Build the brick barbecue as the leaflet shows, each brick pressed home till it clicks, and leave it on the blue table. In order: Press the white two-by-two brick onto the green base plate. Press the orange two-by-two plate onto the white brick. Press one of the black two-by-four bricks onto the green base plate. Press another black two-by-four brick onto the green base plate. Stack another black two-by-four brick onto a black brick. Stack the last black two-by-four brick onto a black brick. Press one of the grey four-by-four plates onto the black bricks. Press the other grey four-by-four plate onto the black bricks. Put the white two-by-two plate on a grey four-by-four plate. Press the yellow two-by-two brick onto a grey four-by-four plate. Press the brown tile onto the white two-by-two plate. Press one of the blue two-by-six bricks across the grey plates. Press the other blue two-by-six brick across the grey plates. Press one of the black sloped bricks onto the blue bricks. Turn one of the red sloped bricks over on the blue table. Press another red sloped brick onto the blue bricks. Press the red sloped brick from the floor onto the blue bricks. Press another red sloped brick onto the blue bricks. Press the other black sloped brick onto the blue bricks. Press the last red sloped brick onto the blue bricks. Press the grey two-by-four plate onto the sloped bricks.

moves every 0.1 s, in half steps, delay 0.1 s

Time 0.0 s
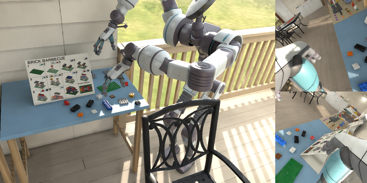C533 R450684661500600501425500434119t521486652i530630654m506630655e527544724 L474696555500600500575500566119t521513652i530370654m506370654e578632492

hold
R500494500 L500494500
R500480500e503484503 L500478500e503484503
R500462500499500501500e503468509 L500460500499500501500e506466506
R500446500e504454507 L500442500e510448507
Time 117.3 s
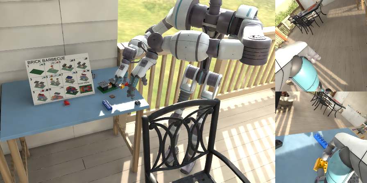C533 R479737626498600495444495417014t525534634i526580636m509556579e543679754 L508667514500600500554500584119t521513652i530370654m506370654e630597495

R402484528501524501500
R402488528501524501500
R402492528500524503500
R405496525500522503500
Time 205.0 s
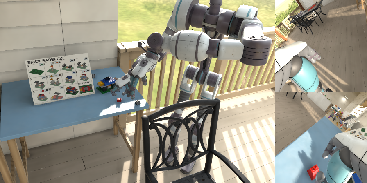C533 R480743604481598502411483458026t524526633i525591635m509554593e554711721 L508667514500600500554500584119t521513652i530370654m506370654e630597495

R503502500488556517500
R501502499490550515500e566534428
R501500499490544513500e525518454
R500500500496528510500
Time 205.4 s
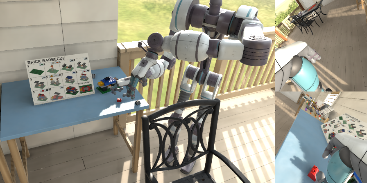C533 R480743603472596502404472494026t524526633i525591635m509554593e573720706 L508666514500600500554500584119t521513652i530370654m506370654e630597495

hold
hold
R499498499500500500500
hold
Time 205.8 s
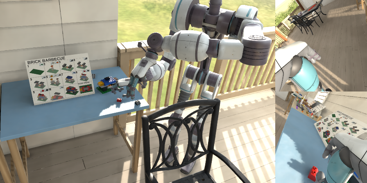C533 R480743604469595504405469503026t524526633i525591635m509554593e574721702 L508667514500600500554500584119t521513652i530370654m506370654e630597495

R500502500
R500514500e498498507
R500528500e500498508
R500536500
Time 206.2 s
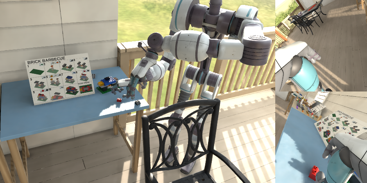C533 R480745604469595504405469503026t524526633i525591635m509554593e574721703 L508667514500600500554500584119t521513652i530370654m506370654e630597495

R500536500
R499530499
R499522499
R500512500
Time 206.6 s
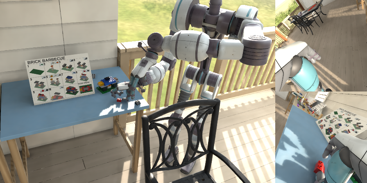C533 R480752603469595504405469503026t524526633i525591635m509554593e575721703 L508667514500600500554500584119t521513652i530370654m506370654e630597495

hold
hold
R500504503t500502500i500498500
R500506503500500500500t500505500i500495500
Rt500508500i501492500
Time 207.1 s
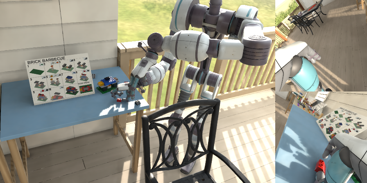C533 R480752604470595503405470503025t524526633i525590635m509554593e575721703 L508667514500600500554500584119t521513652i530370654m506370654e630597495

Rt500511500i501490500
Rt500510500i501495500
Rt500506500i500495500
Rt500496499i500498499
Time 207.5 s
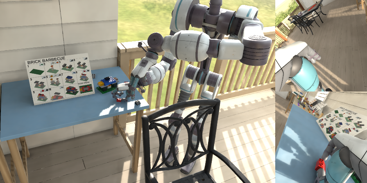C533 R480752604470595503405470503013t524534634i526583636m509554593e575721703 L508667514500600500554500584119t521514652i530370654m506370654e630597495

Rt501497498i501495498m500500497
R499502501i501496498m500499496
R500494500t501501499i501496499m500500496
R500482500m500500496
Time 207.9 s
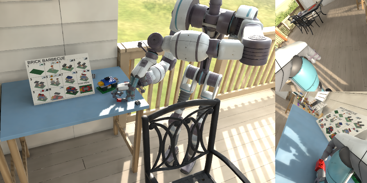C533 R480753604470595504405470503015t524531633i526580634m509554590e575721703 L508667514500600500554500584119t521513652i530370654m506370654e630597495

R500470500t500503500i500497500m500500496
R500466500t499504499i500496499m500500496e489498503
R500468500t500504499i501494499m500500496e486498503
R500480500t500505498i501493498m500500497e492500500
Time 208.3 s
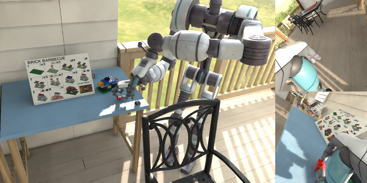C533 R480747604469595503405469503013t524533634i526580635m509554584e574721703 L508666514500600500554500584119t521513652i530370654m506370654e630597495

R500494500m500500497e499502499
Re500502500
R499498499i501493497m500501497
hold
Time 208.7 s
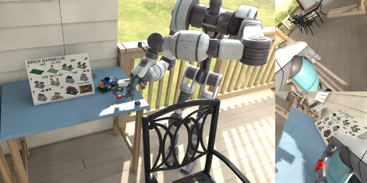C533 R480745604469595503405469503013t524533634i526580636m509554581e573721703 L508666514500600500554500584119t521513652i530370654m506370654e630597495

hold
R488484531499486499500
R476466562499472499500
R466452588497462497500
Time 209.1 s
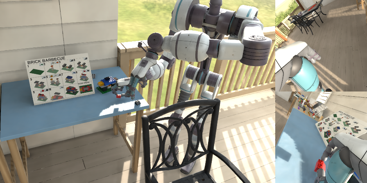C533 R478743607470595502405470498013t524533634i526580636m509555579e572720706 L508667514500600500554500584119t521513652i530370654m506370654e630597495

R464446596496458496500e440396669
R464446598496456496500e442372673
R466448597496456496500e477378647
R463456600496456496500e509388622
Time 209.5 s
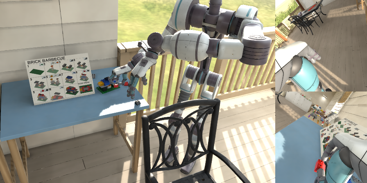C533 R471733626473596492409472471013t524533634i526580636m509555579e561701738 L508666515500600500554500584119t521514652i530370654m506370654e630597495

R460462603494456497500e521392605
R458472604494458497500e511386595
R461484598494462497500e496380585
R470506570496474499500t500503500i500498500m500501499e489416552
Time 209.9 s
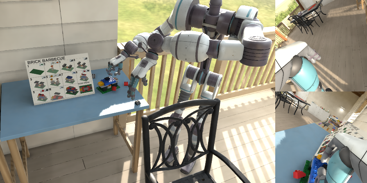C533 R463726645480596482420474446006t524537632i527574633m509555579e562678760 L508667514500600500554500584119t521513652i530370654m506370654e630598494

R482530539499488499500t500498501i499504502m500499514e492460524
R493524510499496501500t500498501e499492504
Rt499501501m500500508e501498501
Rt500502501m500501503
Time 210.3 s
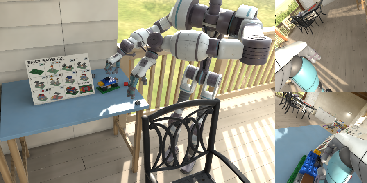C533 R460729652482596479426473439008t524537633i526577635m509554591e560667767 L508667514500600500554500584119t521513652i530370654m506370654e630597495

hold
hold
hold
hold
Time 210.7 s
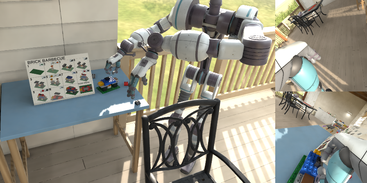C533 R460729652482596479426473439007t524539633i526577635m509554593e560667767 L508666514500600500554500584119t521514652i530370654m506370654e630597495

R500500500
Rt500499500i500501500
R516496490504498496500t500496500i500505500
R537490475509496492500t500492501i499508500
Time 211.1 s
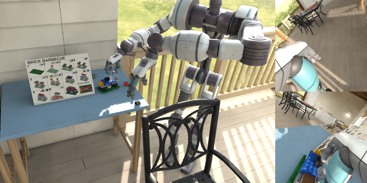C533 R460729652482596479426473439007t524538633i526578635m509554593e560667767 L508667514500600500554500584119t521513652i530370654m506370654e630597495

R560494459516492488500t500490501i499510500
R576504449520490483500t500491500i499508500
R583516445522488482500i499505500
R583522445522490479500
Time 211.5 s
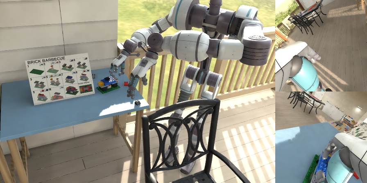C533 R474729644492599489427487433024t524527634i525589635m509554593e556667766 L508667514500600500554500584119t521513652i530370654m506370654e630597495

R582530446522490479500
R582534446522488479500
R580538448522488479500
R577540448522488479500e419522450
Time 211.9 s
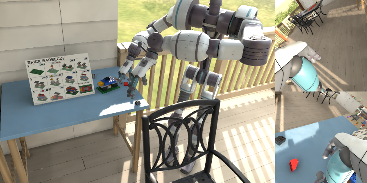C533 R491736634506600504432507427026t524526634i525590635m509554593e545671761 L508667514500600500554500584119t521513652i530370654m506370654e630597495

R569538453519490482500e429524449
R554532461516492485500
R534520478510496490500
R513506490504498496500
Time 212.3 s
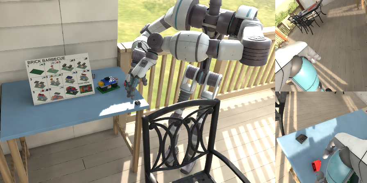C533 R505743626516597518438524425026t524526634i525590635m509554593e532676751 L508667514500600500554500584119t521514652i530370654m506370654e630598495

R504500499
hold
hold
hold
hold
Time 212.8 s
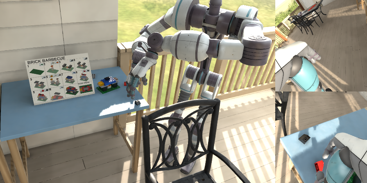C533 R506743626516597519439525425026t524526634i525590635m509554593e530677749 L508667514500600500554500584119t521513652i530370654m506370654e630598495

R500502497
hold
hold
hold
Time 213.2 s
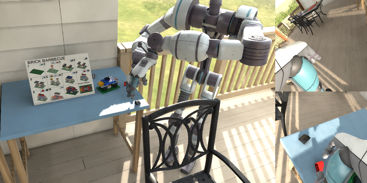C533 R506743625516597519439525425026t524526634i525590635m509554593e530678749 L508667514500600500554500584119t521514652i530370654m506370654e630598494

R499498501490484487500t500498500i500502500
R497496503482470476500
R493494504477462470500i500501500
R494494503475460468500
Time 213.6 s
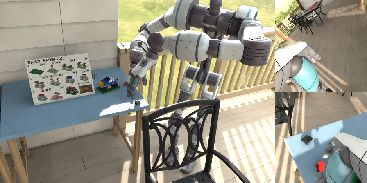C533 R506743625522596515449525418028t524525634i525592635m509554593e526672751 L508667514500600500554500584119t521513652i530370654m506370654e630598494

R493492501474460467500e446434507
R493492501474460467500e453458492
R493494501474460467500
R493496498474462467500
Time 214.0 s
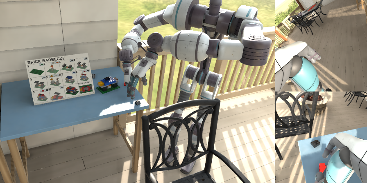C533 R506741626539592508479518404028t524524634i525592635m509554593e516659752 L508667514500600500554500584119t521513652i530370654m506370654e630598495

R493496498477464470500
R494494497481470474500
R499496499488482484500
hold
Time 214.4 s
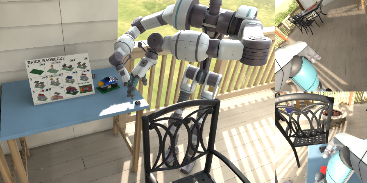C533 R505740625555583506506503400028t524524634i525592635m509554593e511663747 L508667514500600500554500584119t521514652i530370654m506370654e630597495

hold
hold
hold
hold
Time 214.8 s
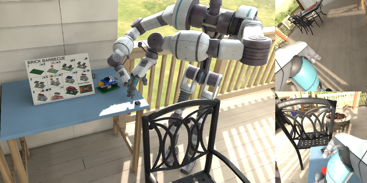C533 R505740625557582506509501400028t524524634i525592635m509554593e511664746 L508666514500600500554500584119t521513652i530370654m506370654e630597495

R499500501
hold
hold
hold
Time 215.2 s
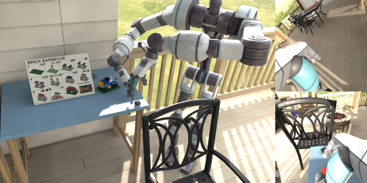C533 R505740625558582506509501400028t524524634i525592635m509554593e511664746 L508667514500600500554500584119t521513652i530370654m506370654e630597495

R506514497500488500500
R510528493500480500500
R509536492500480500500
R506538494501488499500
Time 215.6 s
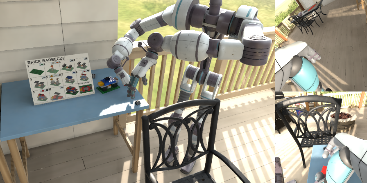C533 R507743625557582511518501402028t524524634i525592635m509554593e509665743 L508667514500600500554500584119t521514652i530370654m506370654e630597495

R501540499
R501540501
R501534501
R501526499
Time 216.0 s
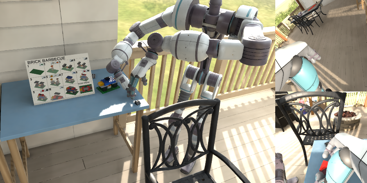C533 R507751625557581513521501402028t524524634i525592635m509554593e509670739 L508667514500600500554500584119t521514652i530370654m506370654e630597495

R500516500
hold
R500500500500500503500
hold
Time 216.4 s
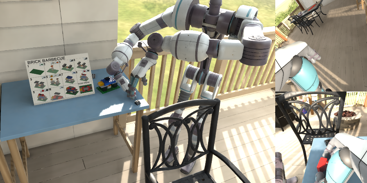C533 R507754625557581513521501402028t524524634i525592635m509554593e510672738 L508667514500600500554500584119t521513652i530370654m506370654e630597495

hold
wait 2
R497498500t500503500i500496500
R496498499t500506500i501493500
Rt500509500i501490500
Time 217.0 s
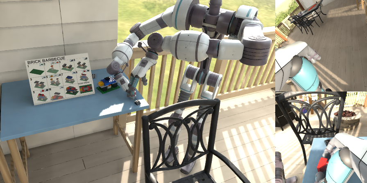C533 R507754625556582513521501402027t524525634i525591635m509554593e509672738 L508667514500600500554500584119t521513652i530370654m506370654e630597495

Rt500511500i501490500
Ri501495500
Rt500504500i500499500
Rt500495499i500498499m500500499
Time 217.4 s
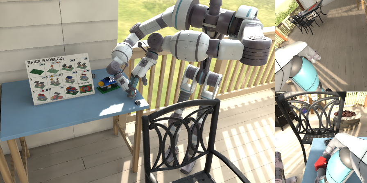C533 R507754624556582513521501402010t524536634i526580635m509554593e509672738 L508667514500600500554500584119t521513652i530370654m506370654e630597495

Rt500497498i501494498m500499496
R499496501t500499500i500498500m499500500
R499490501t500503500m500500502
R500480500t500504501
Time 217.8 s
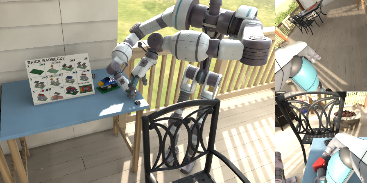C533 R507754625556582513521501402010t524534633i527576634m509554591e509672738 L508667514500600500554500584119t521513652i530370654m506370654e630597495

R501472499t500501500i500499500m500500501
R500468500t500502499i500497499m500500497
R500468500t500502500i500500501m500501500
R500480500i500501500m500500501
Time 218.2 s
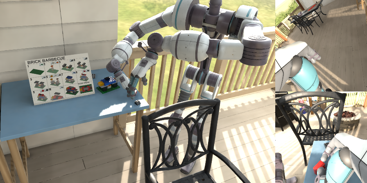C533 R507748624556582513521501402007t524537633i526576635m509554592e508669739 L508667514500600500554500584119t521513652i530370654m506370654e630597495

R500492500
hold
hold
hold
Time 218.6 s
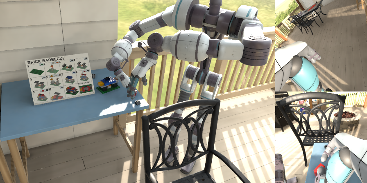C533 R507746624556582513521501402006t524539633i526577635m509554593e508668740 L508667514500600500554500584119t521513652i530370654m506370654e630597495

hold
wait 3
R504496501491512517500t499496500i499504501e545506535
R507492504481524535500t500493500i499508500
R511490509475532546500t500490502i499510500
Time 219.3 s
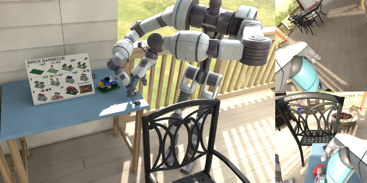C533 R506746624551586507516499401009t524537633i526580635m509554593e510668742 L507667514500600500554500584119t521514652i530370654m506370654e630597495

R511488509474534548500t500491501i499509500
R511490506474534548500t500493501
R510492504474534548500t500496499
R508492503477532545500t500499499
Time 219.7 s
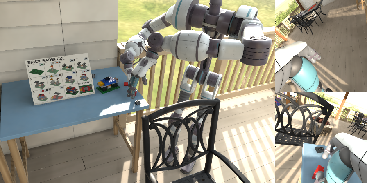C533 R507744624520597483496483401025t524526635i525590635m509554593e534669757 L508666515500600500554500584119t521514652i530370654m506370654e630597495

R507494504479526539500t500500499
R506496503487516524500
R501498501494508511500
hold
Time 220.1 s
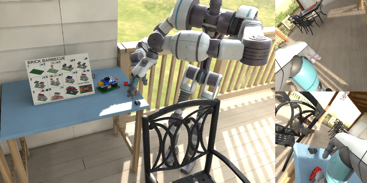C533 R508743624495595470487470406025t524526634i525590635m509554593e560674763 L508666514500600500554500584119t521514652i530370654m506370654e630597495

hold
hold
hold
R503496500505498482500t500498500i500502500
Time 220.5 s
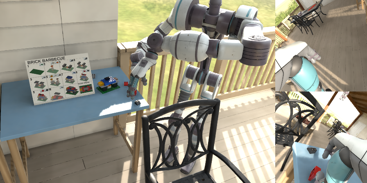C533 R507743624494595470486470406025t524526634i525590635m509554593e562675763 L508667514500600500554500584119t521514652i530370654m506370654e630597495

R501494501508498462500e439490495
R496492501509498449500
R496494501509500446500
R497492500511498445500
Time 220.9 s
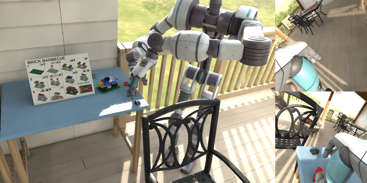C533 R508742625519595475480479404028t524524634i525592635m509554593e553673762 L508667514500600500554500584119t521514652i530370654m506370654e630598494

R501494501512498446500
R501496501511498454500
R501496501508500462500
R501498501505500476500
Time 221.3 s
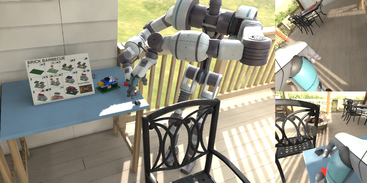C533 R510740625551584482476494403028t524524634i525592635m509554593e538671758 L508667514500600500554500584119t521514652i530370654m506370654e630598494

hold
hold
R500500500
R500502500
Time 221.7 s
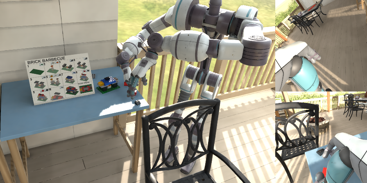C533 R510740626557581483476497403028t524524634i525592635m509554593e535671756 L508667514500600500554500584119t521514652i530370654m506370654e630598494

R499516499
R499530499
R500536500
R500536500
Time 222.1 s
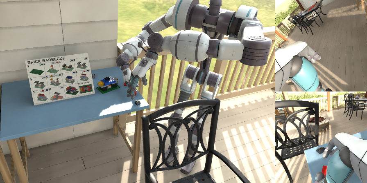C533 R510744625557581483476497403028t524524634i525592635m509554593e535672756 L508667514500600500554500584119t521514652i530370654m506370654e630598494

R500536500
R499536501
R499530501
R500524500
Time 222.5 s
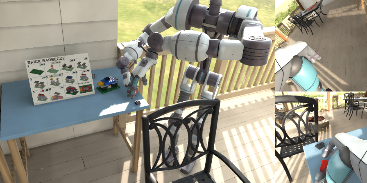C533 R510751626557581483476497403028t524524634i525592635m509554593e536676754 L508667514500600500554500584119t521514652i530370654m506370654e630598494

R500512500
R500504500
hold
hold
Rt500503500i500497500
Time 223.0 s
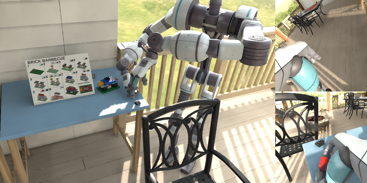C533 R510753626557581483476497403028t524524634i525592635m509554593e537677753 L508667514500600500554500584119t521514652i530370654m506370654e630598494

Rt500506500i500494500
R500502500t500509500i501491500
Rt500510500i501490500
Rt500508500i501495500
Rt500502500i500499500
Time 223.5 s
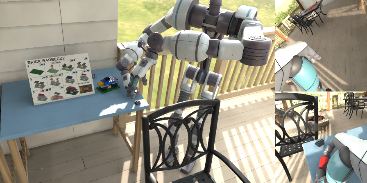C533 R510754626556581483476497403015t524533634i526583636m509554593e537677753 L508667514500600500554500584119t521514652i530370654m506370654e630598494

Rt500496498i500497498m500500499
Rt500498498i501494497m500500496
Rt500502498i501493497
Rt501504499m500500496
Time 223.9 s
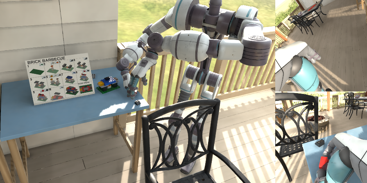C533 R510754626556581483476497403015t524531633i526581634m509554592e537677753 L508667514500600500554500584119t521514652i530370654m506370654e630598494

R500498500t501506498i501494499m500500496
R500494500m500500496
R500484500t500505498i501492498m500500496
R500474500m500500496
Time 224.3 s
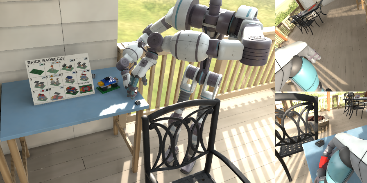C533 R510753626556581483476497403013t525534633i526580635m509554586e537677753 L508667514500600500554500584119t521514652i530370654m506370654e630598494

R500468500
R500466500m500500496
R500474500
hold
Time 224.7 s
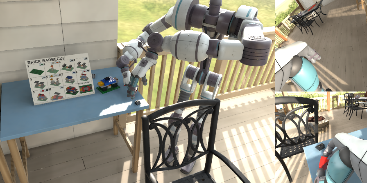C533 R510747626556581483476497403013t525534633i526580635m509554582e536674755 L508667514500600500554500584119t521514652i530370654m506370654e630598494

Rm500502498
R500500500
hold
R490498493501498510500
